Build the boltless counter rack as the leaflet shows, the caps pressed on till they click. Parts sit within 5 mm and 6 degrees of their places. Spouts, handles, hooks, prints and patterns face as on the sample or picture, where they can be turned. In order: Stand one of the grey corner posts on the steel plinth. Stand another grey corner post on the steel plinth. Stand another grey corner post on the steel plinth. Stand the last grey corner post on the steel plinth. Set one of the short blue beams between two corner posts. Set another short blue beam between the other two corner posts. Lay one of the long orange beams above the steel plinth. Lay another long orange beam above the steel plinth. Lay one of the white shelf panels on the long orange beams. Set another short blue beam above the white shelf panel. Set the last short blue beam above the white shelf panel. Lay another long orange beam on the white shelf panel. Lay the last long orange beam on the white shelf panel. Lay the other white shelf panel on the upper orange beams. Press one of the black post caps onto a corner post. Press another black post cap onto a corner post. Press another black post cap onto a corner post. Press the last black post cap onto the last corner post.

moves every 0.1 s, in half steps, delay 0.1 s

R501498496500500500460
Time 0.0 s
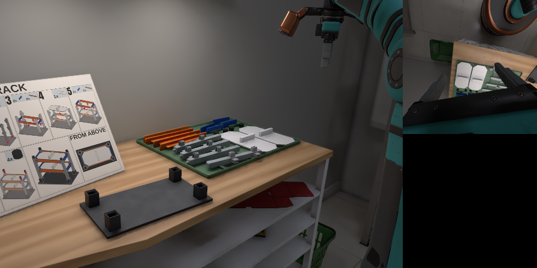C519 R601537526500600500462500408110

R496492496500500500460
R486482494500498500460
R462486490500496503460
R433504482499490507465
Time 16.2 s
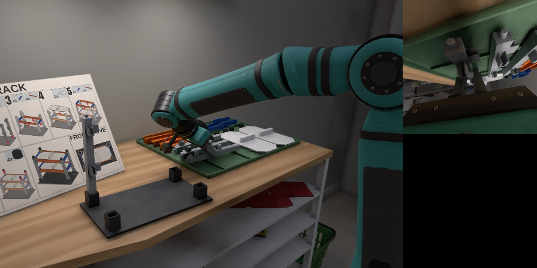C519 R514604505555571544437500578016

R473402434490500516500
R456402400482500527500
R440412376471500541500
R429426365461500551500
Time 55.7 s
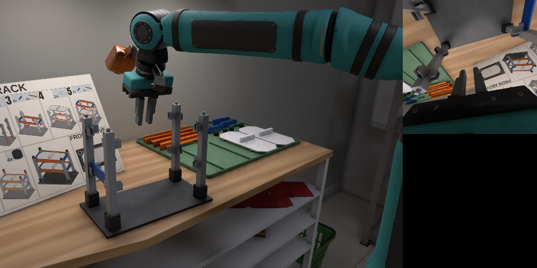C519 R470569465486597519417499444018

R579526659501556499500
R579528659501568499500
R579532659501574499500
R577534658501576499500
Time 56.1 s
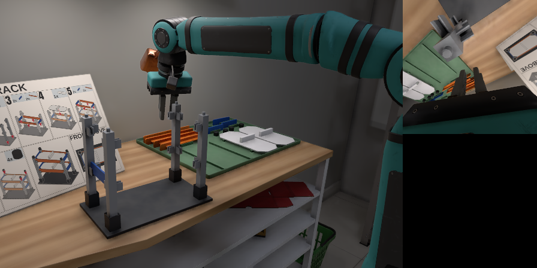C519 R482574491494597522403499474018

R577538655501578499500
R577540655501578499500
R574542655503578497500
R574542655503578497500
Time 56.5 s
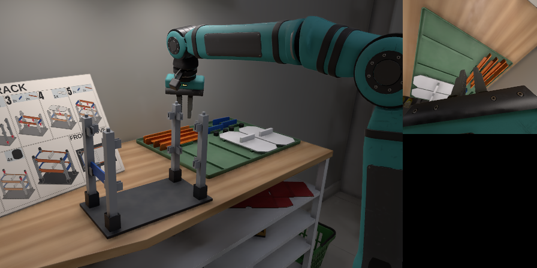C519 R494580516503598522401499517018

R573544654503578497500
R574544652503576497500
R574546652503570497500
R572548652503560497500
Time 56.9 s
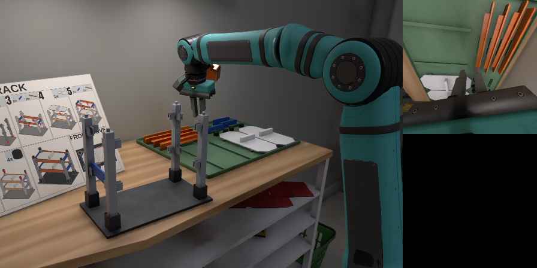C519 R506587541513597519417500556018

R572550652501546499500
R569550650501532499500
R566548641
R557546624
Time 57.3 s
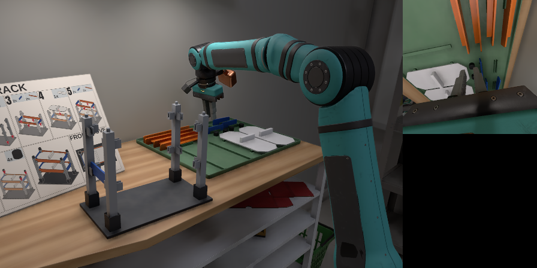C519 R517595565517597516431501572018

R544542595
R530534563
R519524535
R509512517
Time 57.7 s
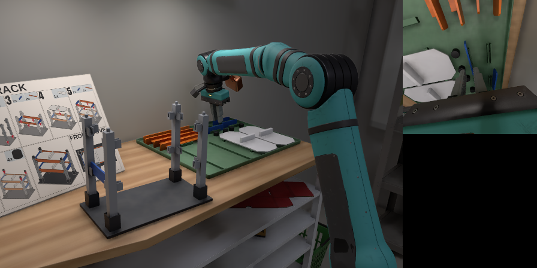C519 R523602578518597516431501573018

hold
hold
R501498499
hold
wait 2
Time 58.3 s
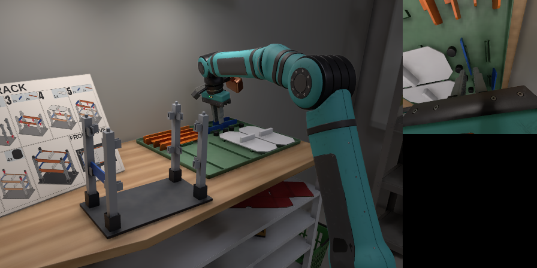C519 R523603579518597516431500573018

hold
R500496494
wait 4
R500506497
R501516496
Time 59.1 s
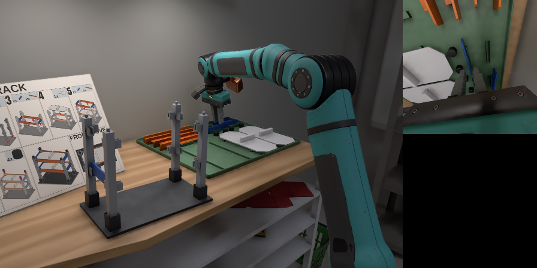C519 R523603579518597516431500573018

R501522496
R503522497
R501516499
R501510499
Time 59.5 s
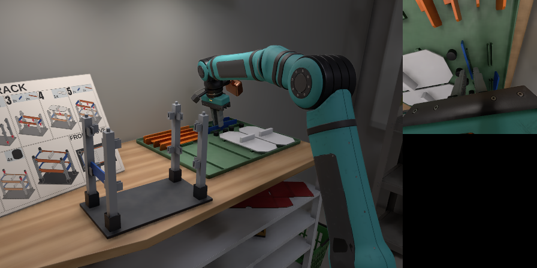C519 R523607579518597516431501573018

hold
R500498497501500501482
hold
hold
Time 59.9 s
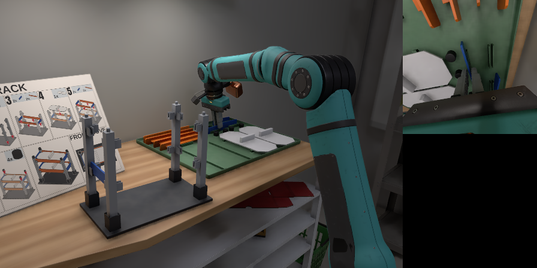C519 R523608579517597516431500573003

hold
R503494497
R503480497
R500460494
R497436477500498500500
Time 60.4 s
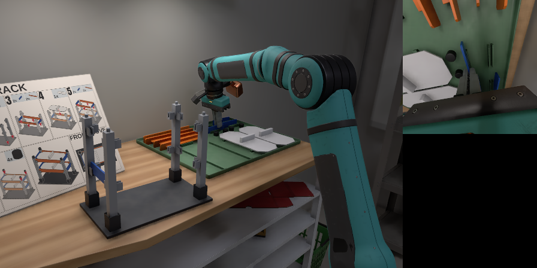C519 R523606579517597517431500573003

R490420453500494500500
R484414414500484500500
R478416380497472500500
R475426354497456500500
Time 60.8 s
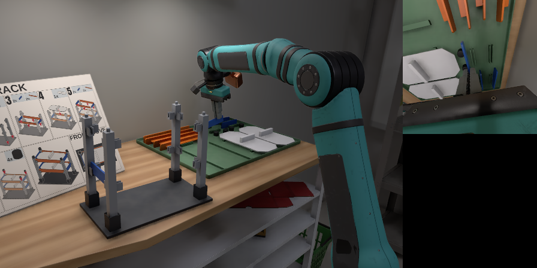C519 R521594568516597518426500568000

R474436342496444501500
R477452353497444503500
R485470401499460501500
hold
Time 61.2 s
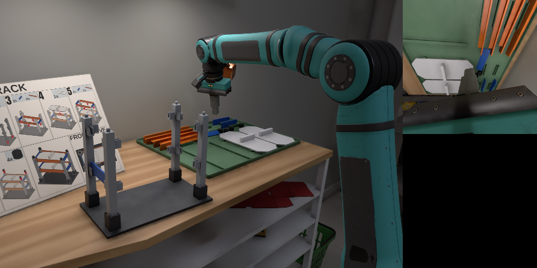C519 R517585545510597520410500544000

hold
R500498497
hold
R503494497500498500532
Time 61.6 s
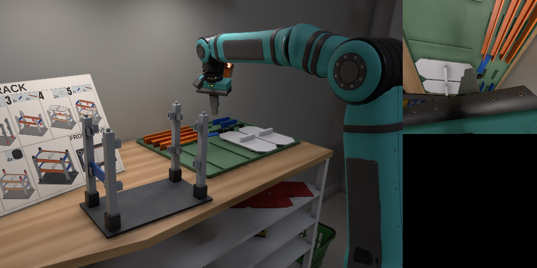C519 R517585544510597520409501541000

R509484503499492499500
R514478511497478497500
R523482522493454493500
R524496530489428489500
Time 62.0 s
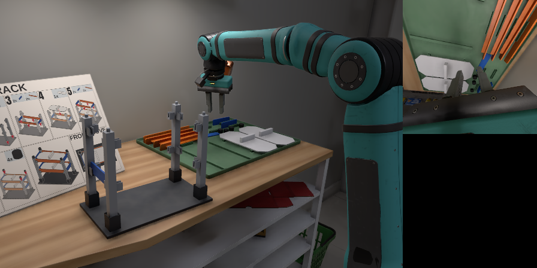C519 R519583545509598520405503531032

R519514532483404486500
R510526530482386485500
R503536525482376485500
R496540521480372486500
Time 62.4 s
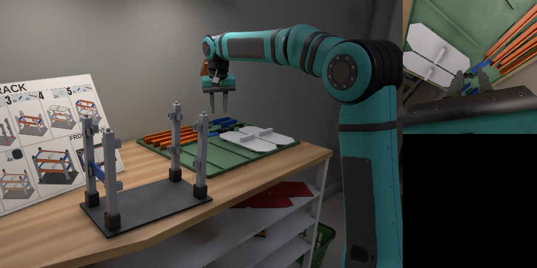C519 R521586551507599515404511474032

R490538518482370487500
R487540518482370490500
R485538518484370493500
R485538518484370496500
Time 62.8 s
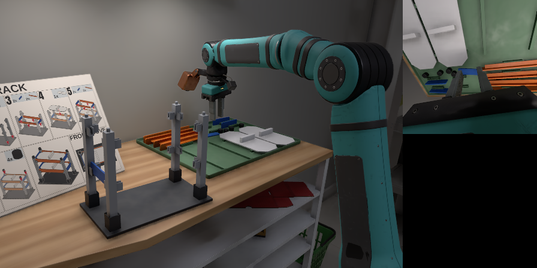C519 R519593554505599509447511416032

R480538520486368497500
R479536521486370497500
R476534521487376499500
R476536524489386500500
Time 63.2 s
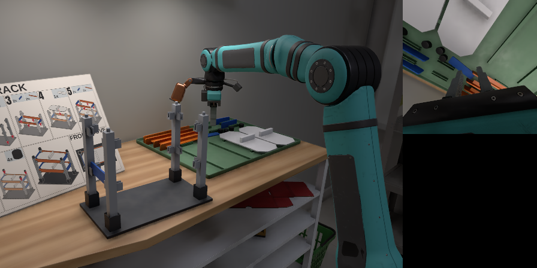C519 R515599558502600504516504401032

R478536526492410503500
R479534527494434503500
R485524518496462501500
R492514509
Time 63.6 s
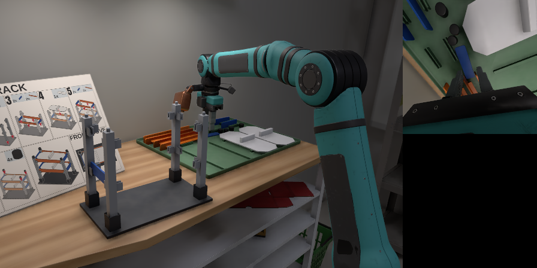C519 R512605562500600500556500417032

hold
hold
hold
R500510500501502501500
R499522499
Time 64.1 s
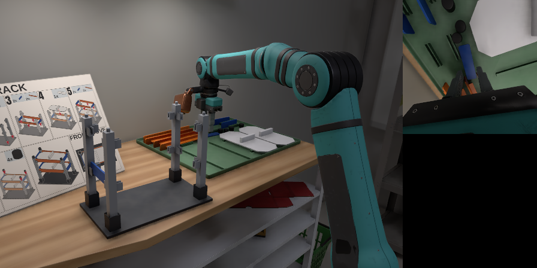C519 R511606563500600500559500419032

R499530499501502501500
R499530499
R501522499
R501512499
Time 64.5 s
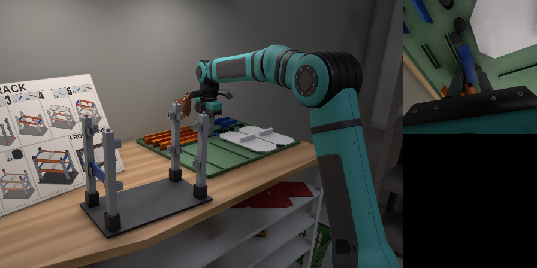C519 R511611563500600500558500418032

hold
R500500497500502500468
R500498497
hold
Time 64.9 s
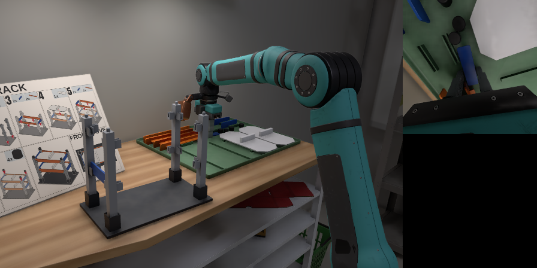C519 R511612563500600500557500418025

hold
R501494499
R503480497
R506462494
R506436483499500501500
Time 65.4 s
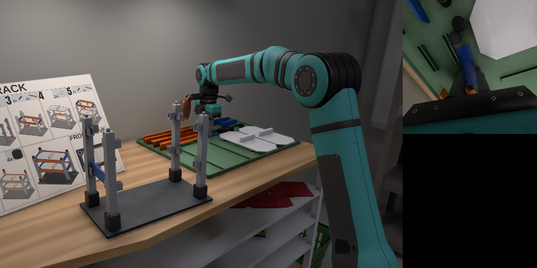C519 R511612563500600500557500418025

R503416466496504504500
R495408428486516511500
R489412391473530519500
R484424363456548527500
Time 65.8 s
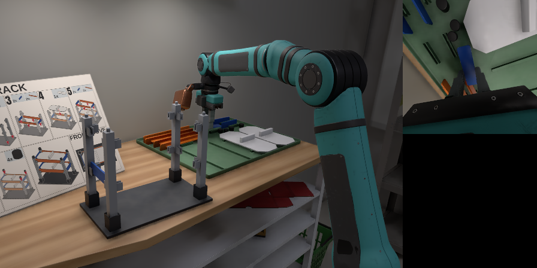C519 R511599556496600496553499415025

R481436352444558534500
R481450352432566534500
R481456354427568534500
R481460354421566532500
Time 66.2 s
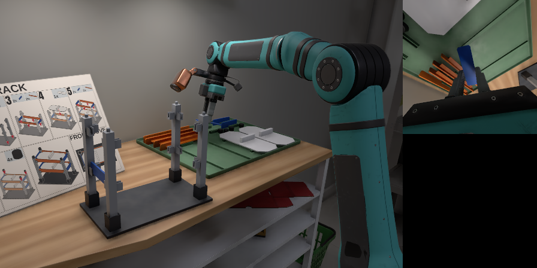C519 R508590534474593472527479406025

R482460356417564530500
R484462354414560527500
R485464356411558525500
R486466357407552523500
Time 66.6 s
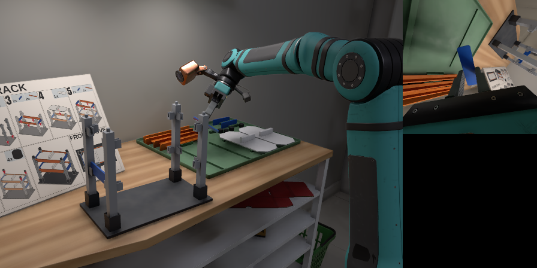C519 R505584511447568449501441420025

R486468360405548522500
R488468359404544523500
R488470356405538522500
R489476352418530520500
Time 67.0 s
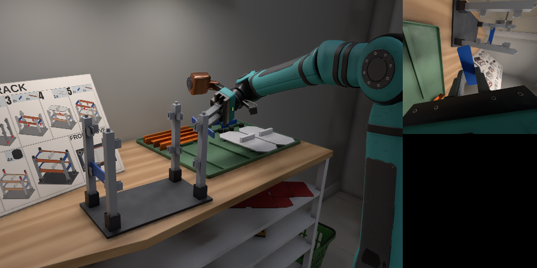C519 R503579488425530441494408461025

R491486356434522516500
R491502378456514510500
R492514408475508506500
R495518445
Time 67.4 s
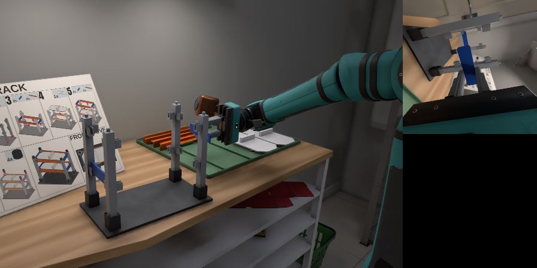C519 R501577467417503445499400496025

R498514473496500501500
R500506489
hold
hold
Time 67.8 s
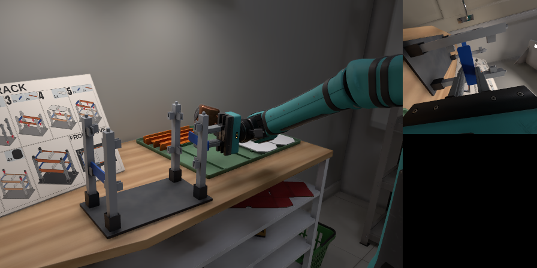C519 R500580462416500445500400500025

hold
R493500490
R484500485
R479502479
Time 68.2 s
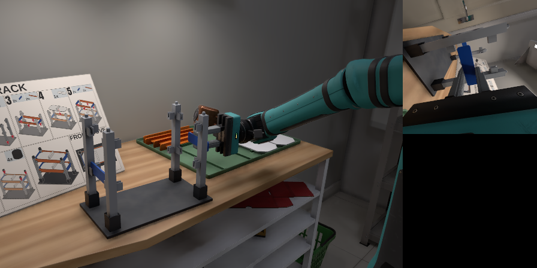C519 R499580461416500445500400500025

R479502479500502500500
R484500482
R489500483
R489500486500494500500
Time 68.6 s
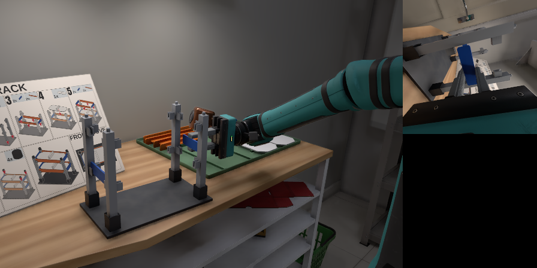C519 R496581458416500446500400500025

R489500486500488500500
R489502489500484500500
R490502490500486500500
R496506493500490500500
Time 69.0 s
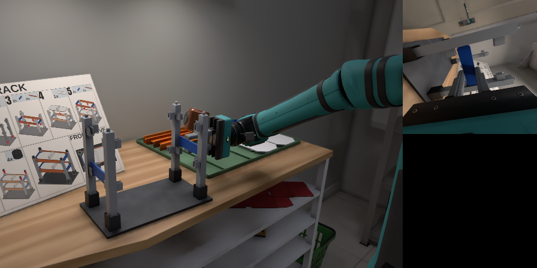C519 R494581457420500440500400500025

R499510496
R501516499
R501518499
R501518499
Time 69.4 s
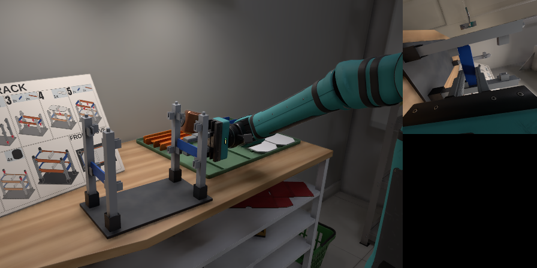C519 R494584456421500438500400500025

R500514497
R500508497
hold
hold
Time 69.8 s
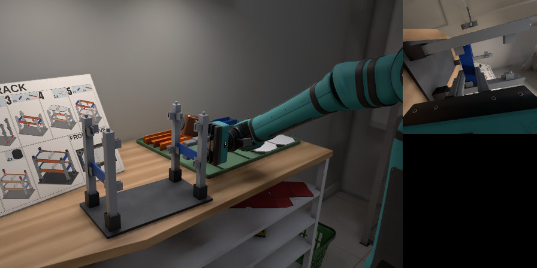C519 R494586456421500438500400500025

R501500499500500500511
hold
hold
hold
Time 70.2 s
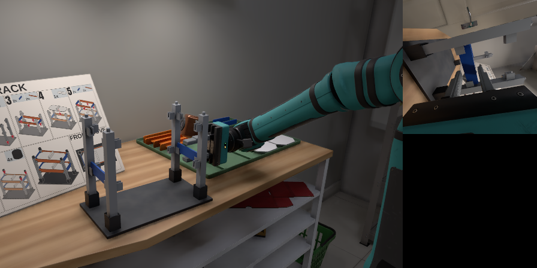C519 R494586456421500438500400500036

R509496503
R520496511
R533496530500500497500
R544496549500498492500
R540500570496494476500
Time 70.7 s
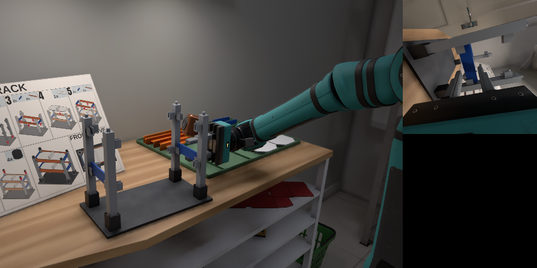C519 R497586459421500438500400500036

R526506588488490452500
R508512595484488428487
R495516593485492410500
R489518588488498398500
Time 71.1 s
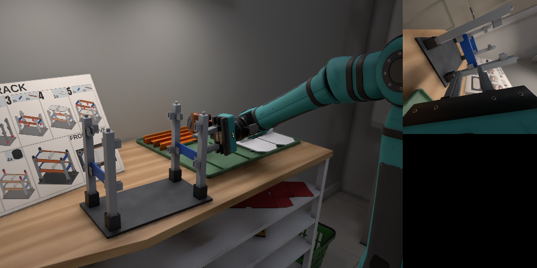C519 R501587473427517434473404506023

R485520584494506395500
R481520582498514394500
R478520582505524395500
R475520585512532400500
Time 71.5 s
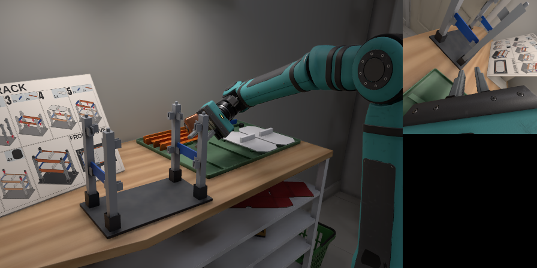C519 R498591487446552434425435511023

R472518585521540405500
R469518588526548411500
R469518588535556416500
R465518589542562423500
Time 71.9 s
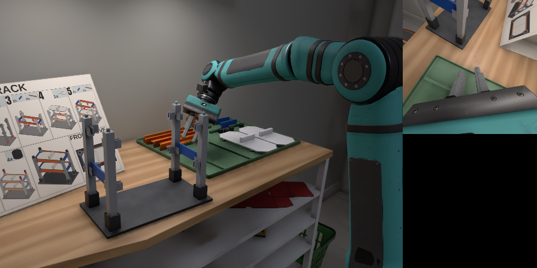C519 R493594501469581451406480527023

R464516591549566433500
R455516594552566445500
R447518596552562456500
R444522585544550470500
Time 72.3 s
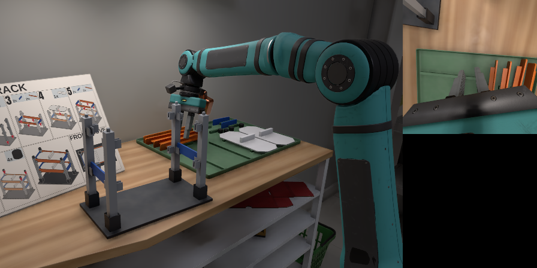C519 R487597516490598481418503557023

R449530565530534481500
R463528540518518490500
R479522519
R492510506
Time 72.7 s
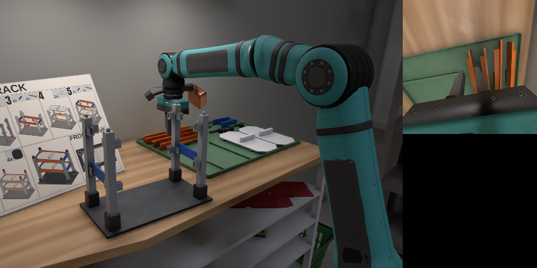C519 R479602527500600499431501572023

hold
hold
hold
hold
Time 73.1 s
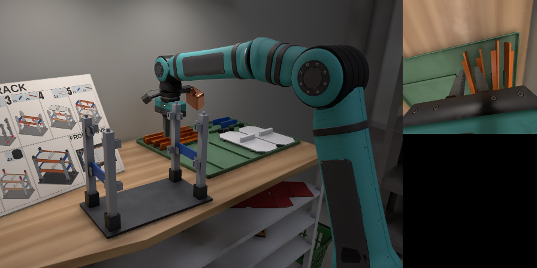C519 R479603528500600500431500573023

R500508497
R500518497
R500524497
R500524497
R501518496
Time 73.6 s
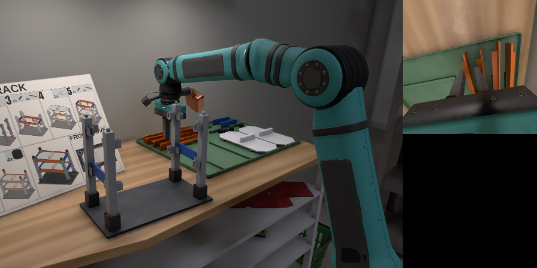C519 R479606528500600500431500572023

hold
hold
R501498499500500500477
hold
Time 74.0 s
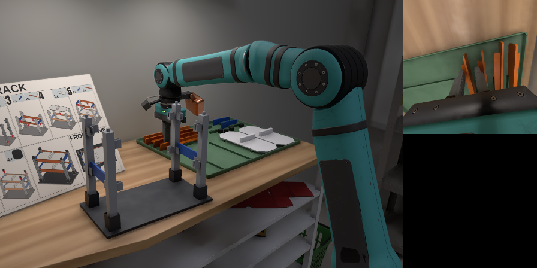C519 R479608527500600500431500572023

hold
hold
R500494497
R500480497
R500460494
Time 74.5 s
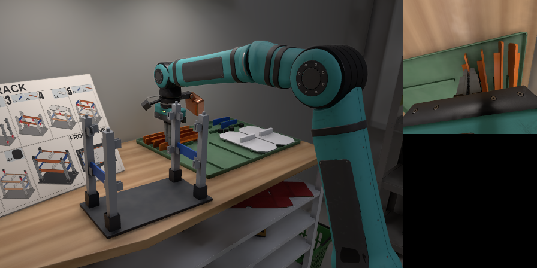C519 R479608528500600500431500572003

R493434479
R483416455
R464408420
R450410389
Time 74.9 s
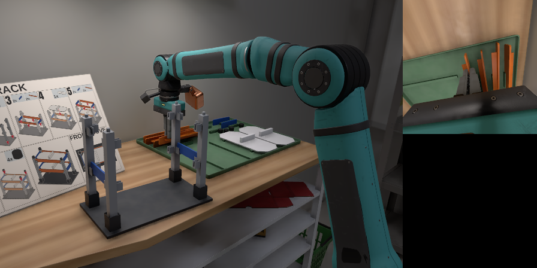C519 R477599524500600500431500572003

R437420365500502500500
R431432353500504500500
R428442345499506501500
R428450342
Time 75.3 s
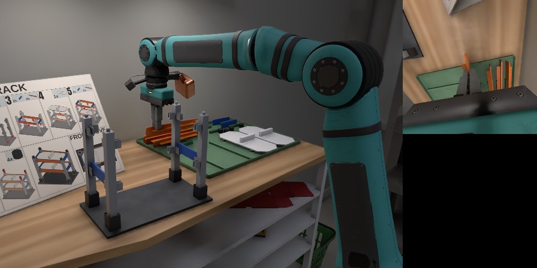C519 R467586503501600501432500573003

R430454341499504501500
R430460338499504501500
R431464336500506500500
R438468335
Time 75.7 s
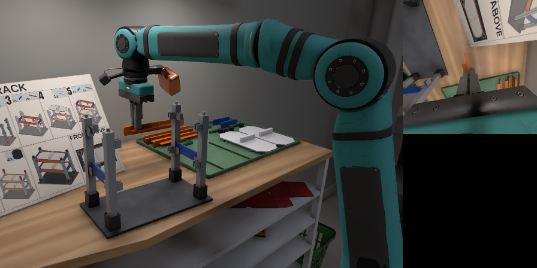C519 R456579478500600501434500575003

R447476340500504500500
R460486350
R477502379499502501500
R494514410
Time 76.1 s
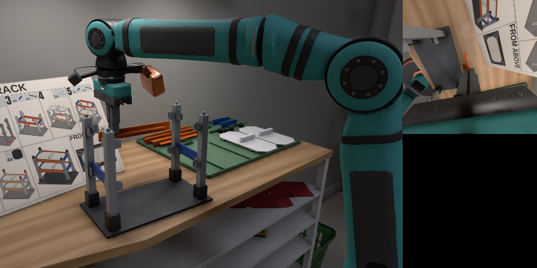C519 R447576453500600501436499577003

R501518448
R504514473
hold
hold
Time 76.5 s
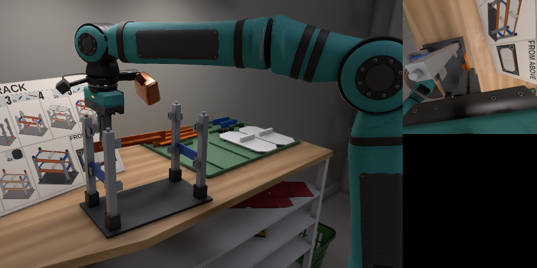C519 R447578444500600501436499577003

hold
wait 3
R504500501
hold
hold
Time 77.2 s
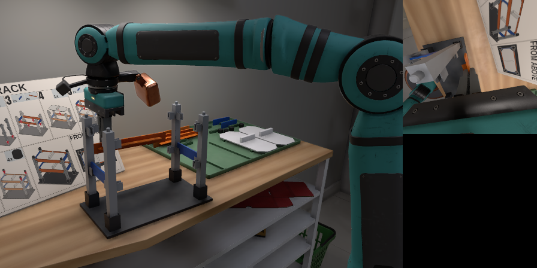C519 R447579444500600500436500577003

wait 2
R506498491
R513500482
R518500476
R521500473
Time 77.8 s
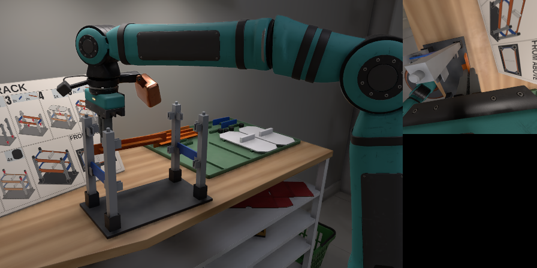C519 R448579443500600500436500577003

R515500479
R511502483
R508500486499502499500
R510500487499504499500
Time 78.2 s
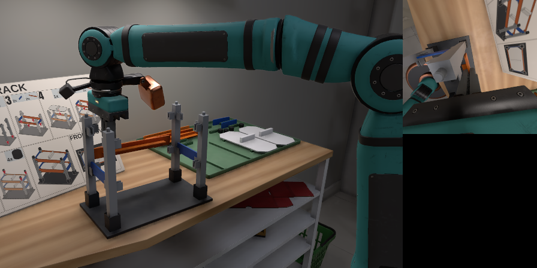C519 R450580439500600500436500577003

R508498489500506500500
R507500493500506500500
R506506497
R504512499
